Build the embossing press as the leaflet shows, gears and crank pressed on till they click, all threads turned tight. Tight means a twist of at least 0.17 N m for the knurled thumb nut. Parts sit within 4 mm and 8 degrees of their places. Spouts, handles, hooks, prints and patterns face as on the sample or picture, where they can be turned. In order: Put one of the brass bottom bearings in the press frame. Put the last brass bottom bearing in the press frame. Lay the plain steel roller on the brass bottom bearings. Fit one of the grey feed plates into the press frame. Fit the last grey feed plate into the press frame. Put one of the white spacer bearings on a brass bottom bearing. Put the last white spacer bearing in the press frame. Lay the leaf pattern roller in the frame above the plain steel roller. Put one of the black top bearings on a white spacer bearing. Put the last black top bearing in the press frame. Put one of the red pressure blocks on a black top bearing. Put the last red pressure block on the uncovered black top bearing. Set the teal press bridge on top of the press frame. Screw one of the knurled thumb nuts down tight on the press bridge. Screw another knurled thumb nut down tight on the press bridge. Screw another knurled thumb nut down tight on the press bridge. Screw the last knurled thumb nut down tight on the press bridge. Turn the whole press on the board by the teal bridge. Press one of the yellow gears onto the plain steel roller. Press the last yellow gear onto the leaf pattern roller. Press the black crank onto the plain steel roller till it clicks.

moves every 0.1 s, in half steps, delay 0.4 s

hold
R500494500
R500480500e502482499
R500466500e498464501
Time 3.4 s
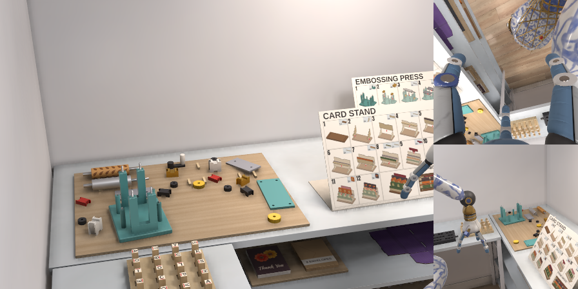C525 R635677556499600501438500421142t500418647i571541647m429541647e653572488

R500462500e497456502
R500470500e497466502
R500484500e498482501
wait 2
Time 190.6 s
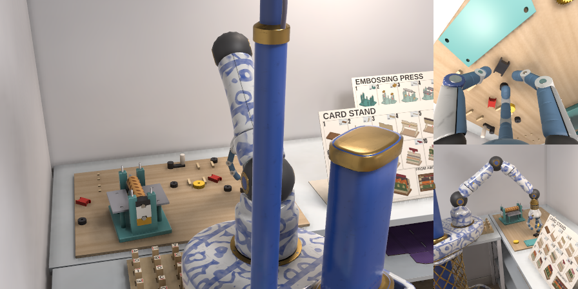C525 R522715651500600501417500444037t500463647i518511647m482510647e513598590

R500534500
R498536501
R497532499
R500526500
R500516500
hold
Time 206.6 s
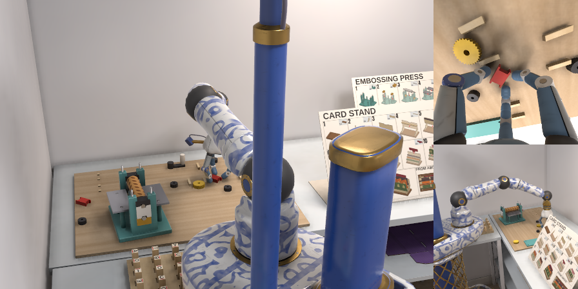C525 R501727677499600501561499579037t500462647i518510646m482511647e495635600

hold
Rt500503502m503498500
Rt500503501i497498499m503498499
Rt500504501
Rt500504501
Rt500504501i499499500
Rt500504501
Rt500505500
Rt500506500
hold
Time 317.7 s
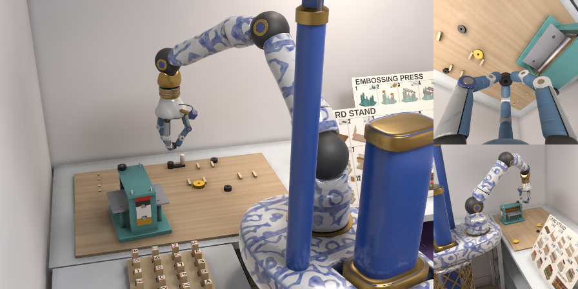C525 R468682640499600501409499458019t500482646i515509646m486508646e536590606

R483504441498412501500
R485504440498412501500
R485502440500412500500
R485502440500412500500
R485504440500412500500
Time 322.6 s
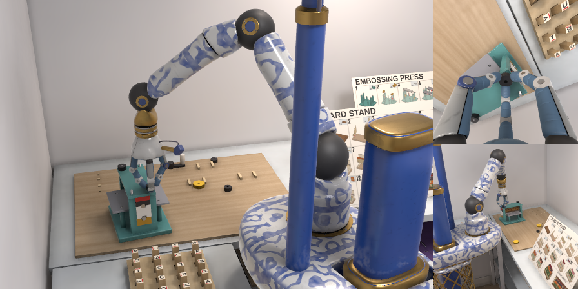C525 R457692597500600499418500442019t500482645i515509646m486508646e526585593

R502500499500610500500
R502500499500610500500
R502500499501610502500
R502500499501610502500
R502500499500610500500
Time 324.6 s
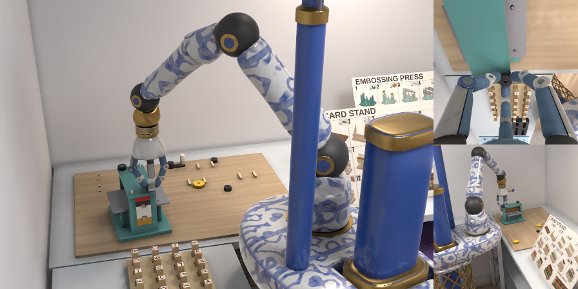C525 R457692597499600500593501462019t500482645i515509646m485508646e515582562

R500500500500488500500t500504499i494497498m505497498e495504486
R500500500500466500500t500499500i501500500m500501500
R500500500500442500500m499501500e503498508
R500500500500418500500t500498500i502500500m499501500
R500500500500400500500
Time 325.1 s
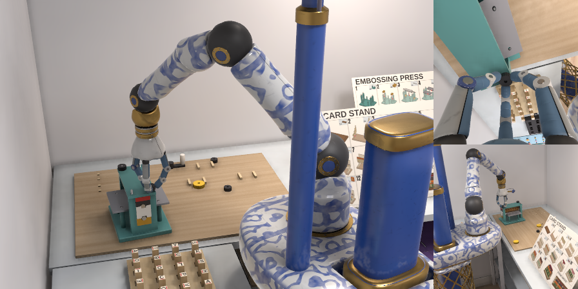C525 R457692597499600500583501444019t500482645i515509646m486508646e511584555

R501500502500392500500
R501500502500392500500t500500499
R500498500500392500500t500501499
R500498500499392498500m500501499
R500500500499392498500
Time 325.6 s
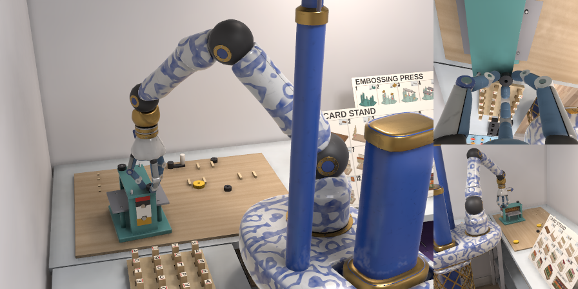C525 R457692597499600500600501503024t500480646i518510647m483509646e512583557

R500500500500390500500
R500498500498390501500
R501498502498392501500
R500500500500392500500
R500500500500392500500t500499501i501501500m499501501
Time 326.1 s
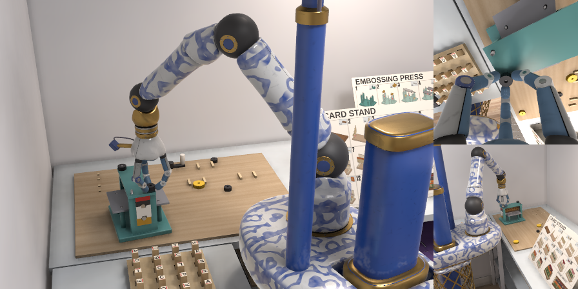C525 R457692597500600500549500587024t500480645i518510647m483510646e515581564

R500500500499392498500
R501500502499390498500
R500500500500390500500t500499500m499500500
R500498500500392500500t500499500m499500500
R500498500500392500500
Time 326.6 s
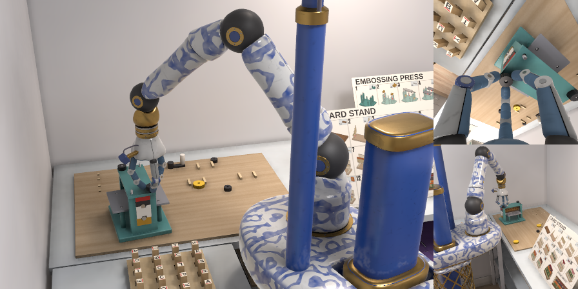C525 R457692596499600500450500586025t500480645i518510646m482510646e518581571

R500500500498392501500
R503500501499392498500
R502500499499392498500
R500500500500392500500
R500500500500392500500t500499501
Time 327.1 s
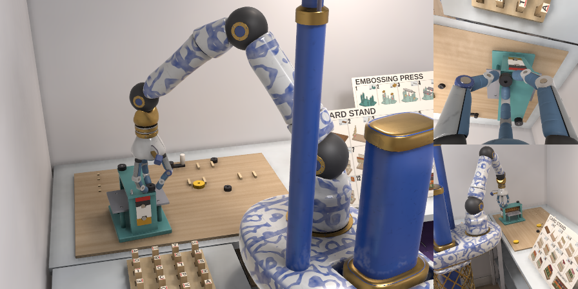C525 R457692597499600500400499500028t500478646i519511647m481511647e521581578

R500498500500392500500
R500498500500390500500
R501500502500392500500
R500500500499392498500
R500500500499392498500
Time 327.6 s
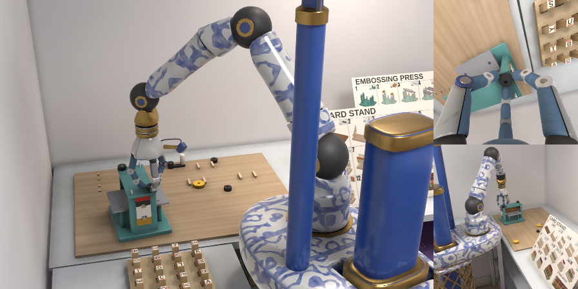C525 R458692596500600500449500414028t500478646i519511647m481511647e524582585

R500500500498390501500
R500498500498390501500
R500500500500394500500
R500500500500406500500
R500500500500424500500
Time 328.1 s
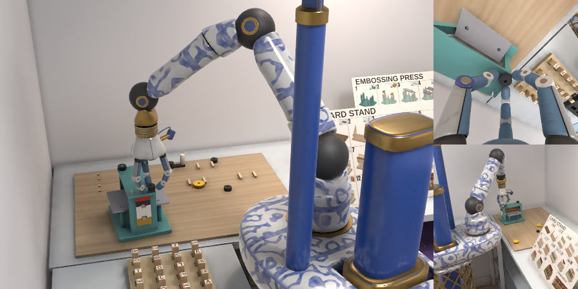C525 R458692596500600500548500412029t500477647i519511647m481511647e527585593

R502500499500456500500
hold
hold
hold
R500500500500502500500t500504500i498499500m503499500
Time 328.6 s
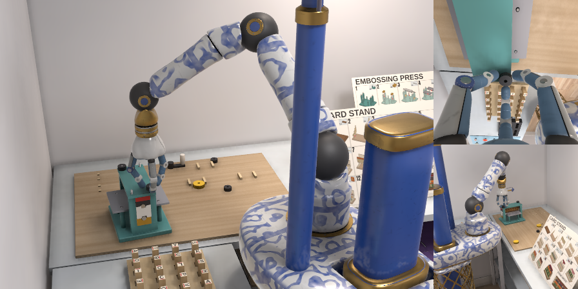C525 R457691596500600499599500485029t500477647i519511647m481511647e529590601

R500498500500506500500t500506500i496498500m504498500
R500498500500510500500t500506500i496498500m504498500
R500500500500516500500t500501499i496498500m504497500
R500500500500538500500t500504498i497498498m503498498
R500500500500562500500t500509496i491495495m509495495
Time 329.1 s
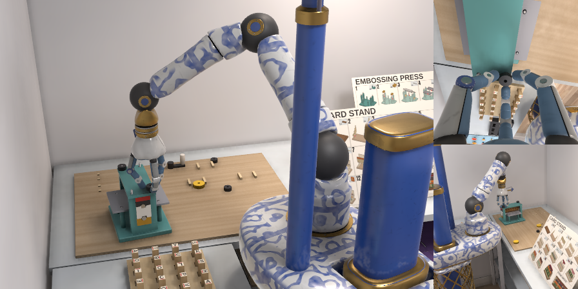C525 R458691596500600499600500490026t500479647i518510647m482511647e529590602

R500500500500588500500t500514494i485492492m514491492
R501500502500606500500t500515493i483492491m515489491
R502498499501612502500
R502498499500616500500
R502498499500616500500
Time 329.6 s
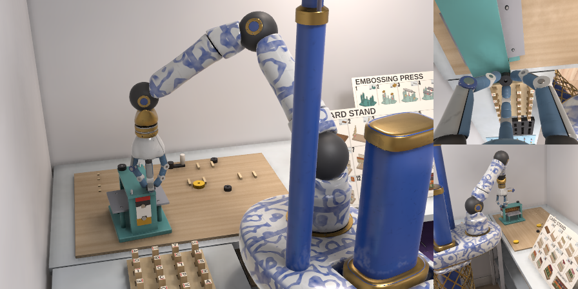C525 R457692596500600499589500454020t500482647i516508646m485510646e528588599

R502498499500614500500
R502498499500614500500
R502498499500616500500
R502498499500616500500
R502498499500614500500
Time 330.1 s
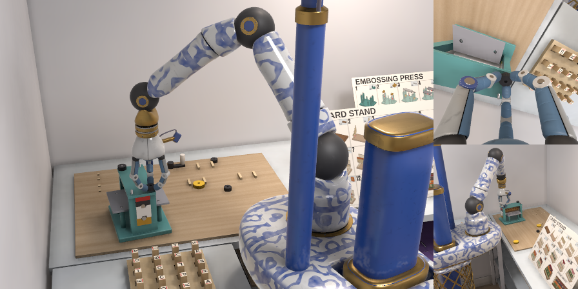C525 R457692596499600499501499400019t500483646i516508646m486510646e526584591

R500498500499614498500t500513494i483494491m514488491
R502498499499616498500
R502498499502616499500
R500498500502614499500
R500498500500614500500
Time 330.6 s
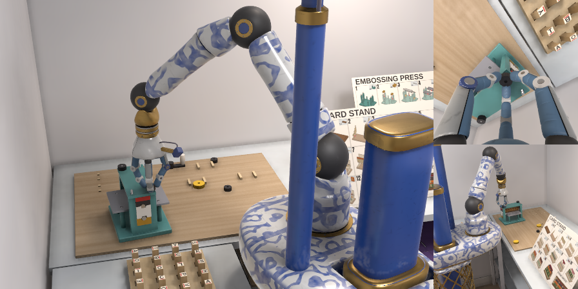C525 R457692597499600500412499453019t500483646i515508646m485510646e523582582

R500498500501616502500
R500498500501616502500
R500498500500616500500
R500498500500616500500
R502498499500614500500
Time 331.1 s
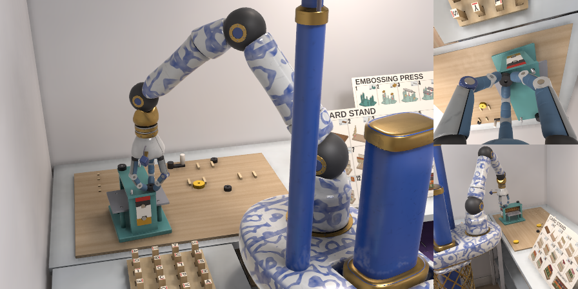C525 R457692597500600499418500557019t500483646i515509646m485509646e520581575

R502498499500614500500
R500500500502614499500
R502498499502616499500
R502498499500616500500i485492492
R502500499500614500500
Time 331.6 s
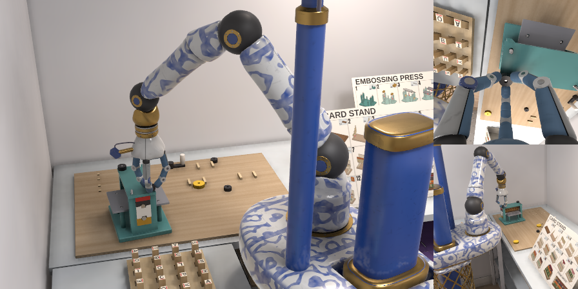C525 R457692597499600499514501599019t500483646i515509646m485509646e517581569

R502500499502616499500
R502498499502616499500
R500498500501612502500
R500500500500600500500
R502500499500582500500e482514464
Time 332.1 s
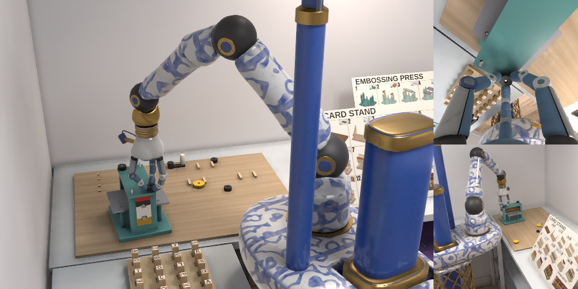C525 R457692597499600499595501533019t500483646i515509646m485509646e514582562

R502498499502548499500
R502498499502516499500
hold
hold
hold
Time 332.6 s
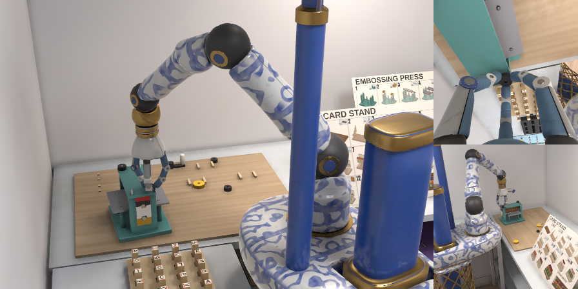C525 R457692597499600500584501446019t500483646i515509646m485509646e510584553

R500498500500494500500t500510496i487495494m511491494e497502495
R500498500500486500500t500503499i496498498m504497498e494504492
R500498500500468500500t500499500i501500500m500501500
R500500500500444500500t500499500i501500500m499501500
R500500500500418500500t500498500i501500500m499501500e509494516
R500500500500400500500t500498499i502500499m499501499
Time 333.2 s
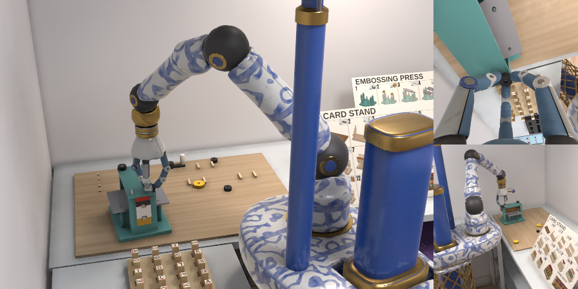C525 R457692597499600500583501445019t500483647i515509646m485509646e509585551

R502500499500392500500t500498499i502501499m498501499
R500498500499390498500m499501500
R500498500499392498500
R500500500498392501500i501500501m499500501
R500500500498392501500t500499500
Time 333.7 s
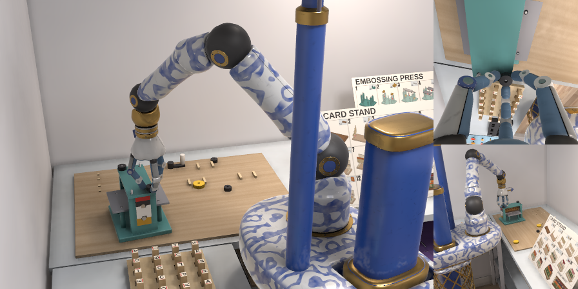C525 R457692597499600501600501503024t500480647i517510646m483510646e511584554

R501498502500392500500i500500501m499500500
R500500500500392500500
R502500499500392500500
R500500500500392500500
R500500500497392499500
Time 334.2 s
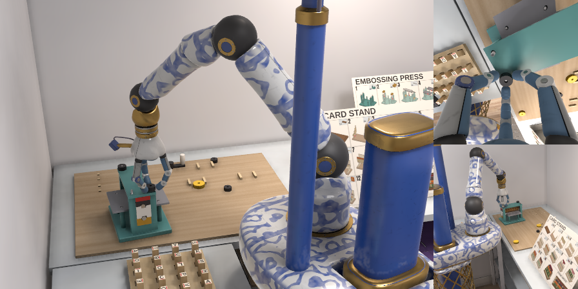C525 R457692597499600500549500587028t500478646i519511646m481511647e514582562

R500500500497390499500
R501498502500390500500
R501498502500392500500
R500500500500392500500
R500500500500392500500
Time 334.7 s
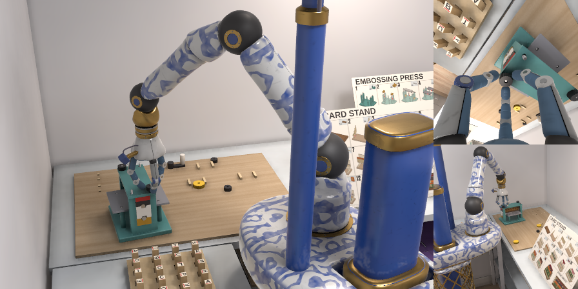C525 R457692596499600500450500587029t500477646i519511647m481511646e517581569

R502500499500392500500
R502500499499392498500
R500500500499390498500
R500500500500392500500
R500500500500392500500
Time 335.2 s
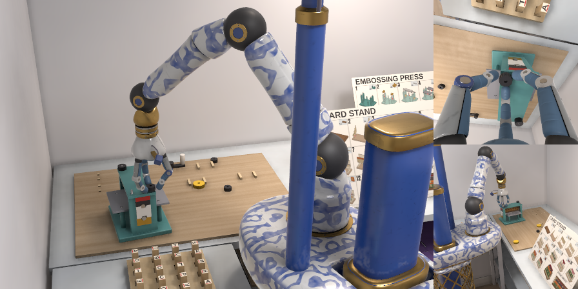C525 R457692597499600500400499500029t500477646i519511647m481511646e520581576

R500500500500392500500e508504522
R501500502498392501500
R500498500500390500500
R500498500500392500500
R500500500500392500500
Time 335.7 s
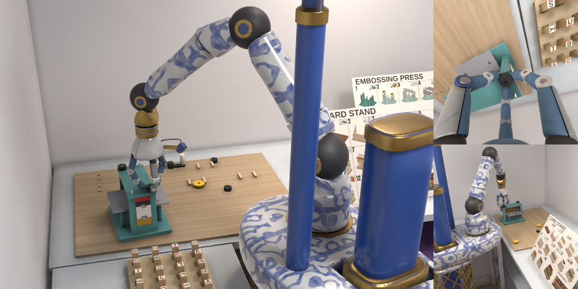C525 R457692596499600500449500414029t500477646i519511647m481511646e523582583

R501500502500390500500
R500500500500392500500
R500500500500394500500
R500500500500406500500
R500500500500424500500e509520535
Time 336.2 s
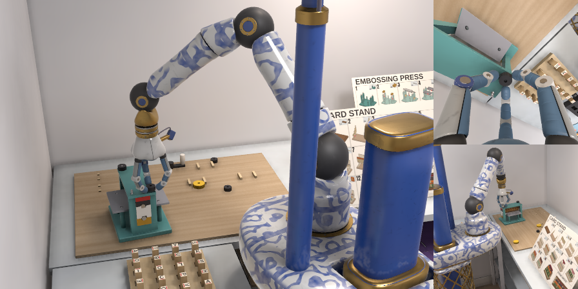C525 R457692596499600500548500412029t500477646i519511647m481511646e526584590

R500500500500456500500
hold
R502500499500498500500
hold
Rt500502500i497499500m502499500
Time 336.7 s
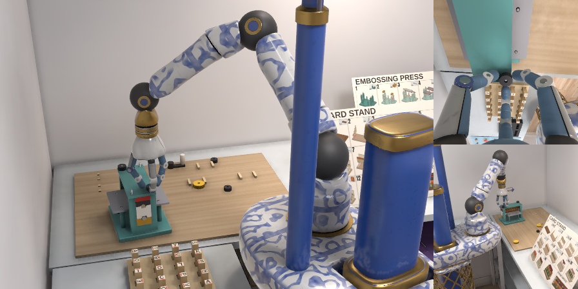C525 R457692596499600500599501485029t500477646i519511647m481511646e528588599

R500500500499502498500t500504500i495498500m504498500
R499500498499506498500i495497500
R500500500500510500500t500504500i495497500m504498500
R500498500501518502500t500499500i500500499m504497500
R502500499500538500500t500503499i495497497m504497498
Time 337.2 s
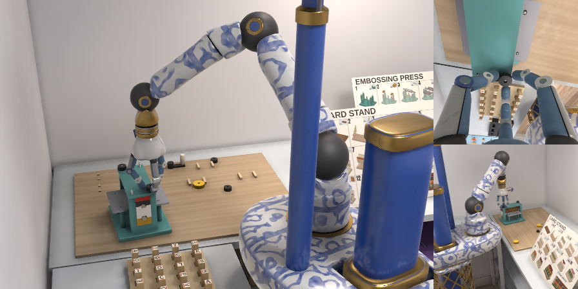C525 R458692596499600500600501491027t500478646i518510647m481511646e529589600

R500500500500562500500t500508496i488494493m510494494
R500500500500588500500t500510496i486494494m510493494
R500498500500606500500i486493494m511493494
R500498500500612500500t500510495i485493492m512492493
R500498500500614500500t500511495i484492491m514491492
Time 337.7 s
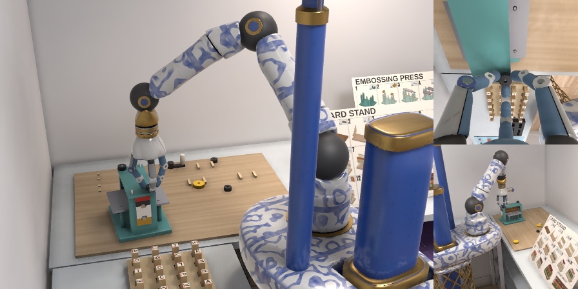C525 R458692596500600499595500468021t500480646i516508647m485509647e528588599

R500498500500616500500t500512494i483491490m515491491
R500498500502616499500i484491491
R500498500502614499500
R500498500500614500500
R502498499500616500500
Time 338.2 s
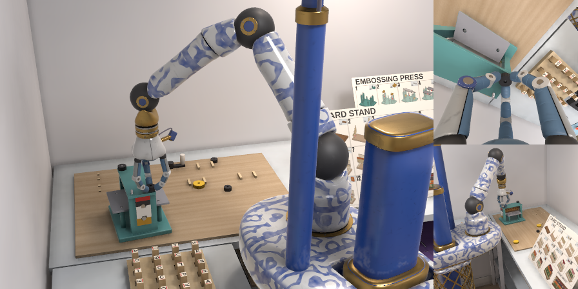C525 R457692596499600499523499403019t500482646i515508646m485509646e526584591

R502498499500616500500
R502498499502614499500
R503498501502614499500
R502498499500616500500
R502498499500616500500
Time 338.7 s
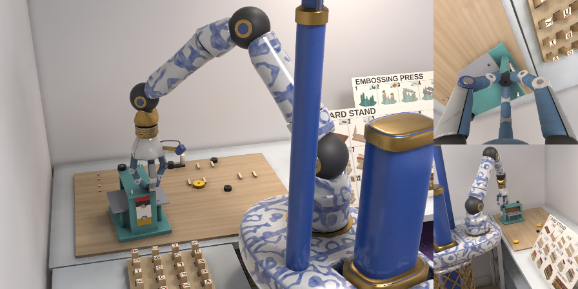C525 R457692596499600499424499436019t500482646i515508646m485509646e523582583

R502498499500616500500
R502498499500614500500
R502498499500614500500
R502498499502616499500
R502498499502616499500
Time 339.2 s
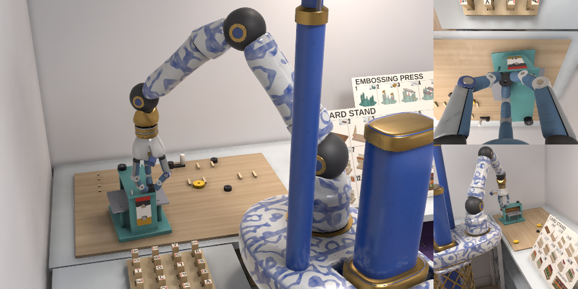C525 R457692597499600499408500539019t500482645i514509646m485509646e520581576

R502498499500614500500
R502498499500614500500
R502498499500616500500
R502498499500616500500
R502498499500616500500
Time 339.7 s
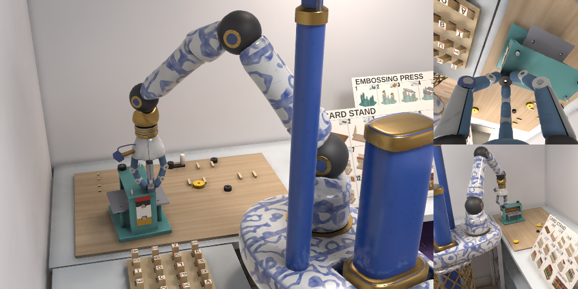C525 R457692597499600500492500600019t500482646i515508646m485509646e517581569

R501498497502614499500e485508464
R501498497502614499500t500511495i483492491m515490491
R502498499500616500500
R500498500500614500500
R500498500500600500500
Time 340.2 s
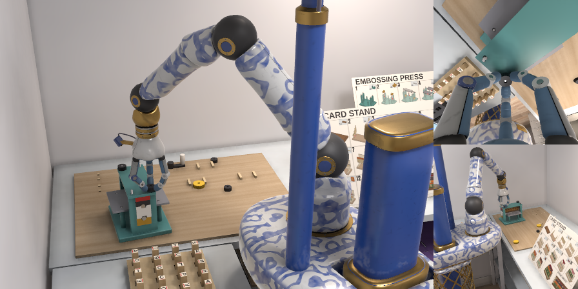C525 R457692597499600500585501552019t500482646i515508646m485509646e514582562

R499500498500580500500e482514464
R500498500500546500500
R499498498502516499500
hold
hold
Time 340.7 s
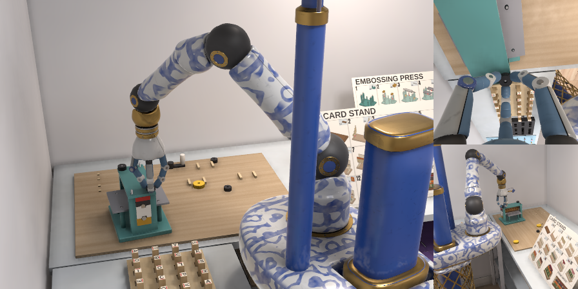C525 R457692597499600500589501455019t500482646i514509646m485509646e510585554

R500498500500494500500t500509497i488493494m511493494
R500498500498486501500t500503499i496498498m504497498
R500498500498466501500t500499500i501500500m500501500
R500500500500442500500i501500500m499501500
R500500500500418500500t500498500i501500500m499501500
